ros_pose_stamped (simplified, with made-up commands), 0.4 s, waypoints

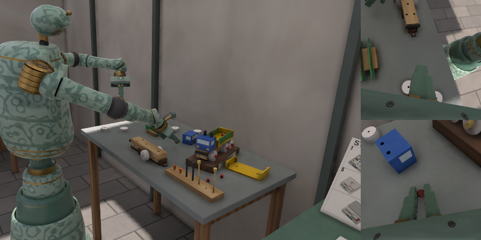R 666 27 52, 67 23 -71, 32 -95 0, 13. L 400 316 225, 1 -64 -77, -100 -1 -1, 0. Base. Camera 292 -1449 658, 24 92 -31, 97 -24 4
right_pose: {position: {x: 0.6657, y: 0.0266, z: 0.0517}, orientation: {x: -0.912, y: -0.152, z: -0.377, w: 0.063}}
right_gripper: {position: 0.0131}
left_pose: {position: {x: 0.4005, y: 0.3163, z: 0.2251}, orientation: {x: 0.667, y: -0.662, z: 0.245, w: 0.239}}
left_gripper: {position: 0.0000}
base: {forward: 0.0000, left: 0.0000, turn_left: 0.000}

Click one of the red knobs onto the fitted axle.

right_pose: {position: {x: 0.6657, y: 0.0263, z: 0.0722}, orientation: {x: -0.911, y: -0.152, z: -0.378, w: 0.063}}
right_gripper: {position: 0.0004}
left_pose: {position: {x: 0.4000, y: 0.3159, z: 0.2254}, orientation: {x: 0.667, y: -0.662, z: 0.245, w: 0.239}}
